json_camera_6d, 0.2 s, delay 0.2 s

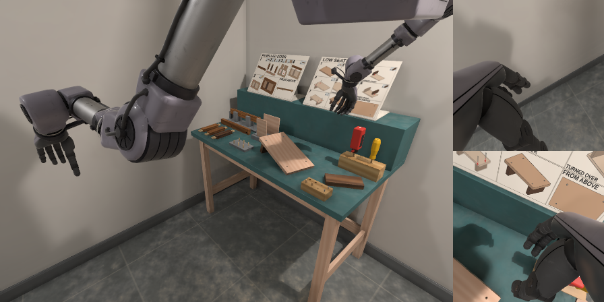R 534 -204 1130, -42 82 40, 74 6 67, 50, tips 15 16 124, 24 82 125, 5 80 125, -14 78 121, -34 77 109. L -460 41 678, 4 88 47, 70 31 -65, 96, tips 15 12 123, 26 -105 124, 5 -106 125, -16 -106 122, -40 -102 103. Base. Camera 669, -4 -88 -47
{"right": {"position": [0.534, -0.204, 1.130], "rotation": [-0.520, -0.574, 0.632, 0.744, 0.058, 0.665], "gripper": 0.050, "thumb": [0.015, 0.016, 0.124], "index": [0.024, 0.082, 0.125], "middle": [0.005, 0.080, 0.125], "ring": [-0.014, 0.078, 0.121], "little": [-0.034, 0.077, 0.109]}, "left": {"position": [-0.460, 0.041, 0.678], "rotation": [0.716, -0.354, 0.602, 0.697, 0.309, -0.647], "gripper": 0.096, "thumb": [0.015, 0.012, 0.123], "index": [0.026, -0.105, 0.124], "middle": [0.005, -0.106, 0.125], "ring": [-0.016, -0.106, 0.122], "little": [-0.040, -0.102, 0.103]}, "base": [0.000, 0.000, 0.000]}

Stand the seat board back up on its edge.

{"right": {"position": [0.468, -0.239, 1.167], "rotation": [-0.454, -0.616, 0.643, 0.621, 0.299, 0.725], "gripper": 0.038, "thumb": [0.015, 0.019, 0.124], "index": [0.023, 0.072, 0.125], "middle": [0.005, 0.072, 0.125], "ring": [-0.014, 0.073, 0.121], "little": [-0.034, 0.074, 0.109]}, "left": {"position": [-0.460, 0.041, 0.678], "rotation": [0.716, -0.355, 0.601, 0.697, 0.309, -0.647], "gripper": 0.096, "thumb": [0.015, 0.012, 0.123], "index": [0.026, -0.105, 0.124], "middle": [0.005, -0.106, 0.125], "ring": [-0.016, -0.106, 0.122], "little": [-0.040, -0.102, 0.103]}, "base": [0.000, 0.000, 0.000]}
